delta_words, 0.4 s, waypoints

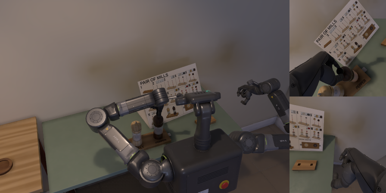R 536 989 1175, -39 92 -3, -6 0 100, 29, tips 16 17 107, 16 77 107, 6 43 74, -10 40 66, -21 40 59. L 54 958 1042, 0 100 0, 17 0 -99, 11, tips 16 -27 124, 15 -60 126, 7 -45 62, -10 -42 56, -22 -41 51. Base. Camera 1164, -1 63 78, 100 2 0

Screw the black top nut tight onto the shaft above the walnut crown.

R right 0 tipaway 0t500500500i500500500m500500499r500500500l500500500 L left 1 up 3 tipaway 0 close 11t501488497i502512496r499500501l500500500 B499500500
